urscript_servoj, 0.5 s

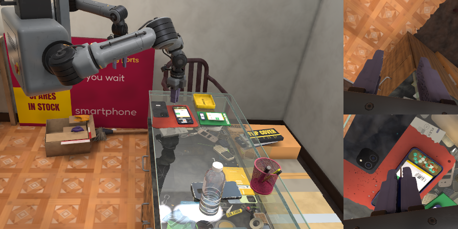R joints 114 20 -130 85 -61 25 -139, 563 -172 1029, 0 0 -100, 92 38 0, 9. L joints 107 46 -106 107 -84 11 60, 472 250 1061, 0 0 -100, 100 0 0, 50. Torso joints 461. Base. Camera -260 -1246 1723, 52 69 -50, 82 -56 9
servoj([1.9962, 0.3492, -2.2639, 1.4887, -1.0650, 0.4351, -2.4199]) # right
rq_move(230) # right
servoj([1.8727, 0.8023, -1.8421, 1.8705, -1.4619, 0.1833, 1.0519]) # left
rq_move(119) # left
set_torso([0.461])
set_base([0.000, 0.000, 0.0000])

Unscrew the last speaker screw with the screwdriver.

servoj([1.9569, 0.4182, -2.2134, 1.5266, -1.1105, 0.3694, -2.4523]) # right
rq_move(255) # right
set_base([0.000, 0.000, 0.0002])
